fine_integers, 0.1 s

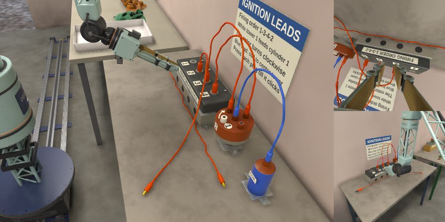R 807 -213 160, 85 -23 -48, 17 97 -16, 34. Camera 539 -1132 712, 20 74 -64, 97 -26 0
80726,-21291,15991,797,20820,-2741,3424

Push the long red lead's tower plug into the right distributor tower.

77058,-25693,15991,-129,22388,-3252,3424
